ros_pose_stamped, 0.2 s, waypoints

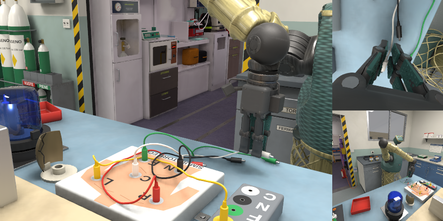R 579 -143 61, 0 -5 -100, -100 4 0, 11. Base. Camera 1273 104 360, -78 -55 -29, -58 82 0
pose: {position: {x: 0.5790, y: -0.1426, z: 0.0609}, orientation: {x: 0.693, y: -0.721, z: 0.020, w: 0.017}}
gripper: {position: 0.0112}
base: {forward: 0.0000, left: 0.0000, turn_left: 0.000}

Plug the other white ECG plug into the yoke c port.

pose: {position: {x: 0.5856, y: -0.1395, z: 0.0872}, orientation: {x: 0.731, y: -0.676, z: 0.065, w: 0.061}}
gripper: {position: 0.0004}
